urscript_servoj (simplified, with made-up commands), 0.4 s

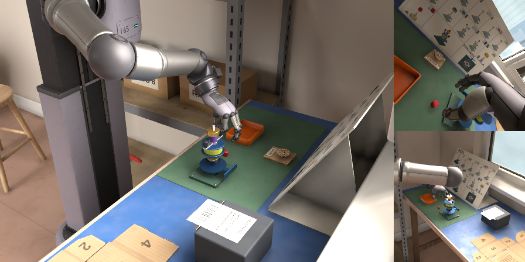R joints 82 28 68 118 33 86 -66, 434 1 75, 5 -1 -100, 98 -20 5, 47, tips 13 9 105, 20 69 106, 5 69 105, -8 34 55. Torso joints 744. Base. Camera 931 -831 652, -50 70 -51, 82 57 -1
servoj([1.4280, 0.4822, 1.1941, 2.0663, 0.5701, 1.5060, -1.1478])
rq_move(105)
set_thumb([0.013, 0.009, 0.105])
set_index([0.020, 0.069, 0.106])
set_middle([0.005, 0.069, 0.105])
set_ring([-0.008, 0.034, 0.055])
set_torso([0.744])
set_base([0.000, 0.000, 0.0000])

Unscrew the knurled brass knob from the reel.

servoj([1.4706, 0.4663, 1.3612, 2.0693, 0.8098, 1.7838, -0.9754])
rq_move(134)
set_thumb([0.013, 0.018, 0.104])
set_index([0.019, 0.064, 0.105])
set_middle([0.005, 0.064, 0.105])
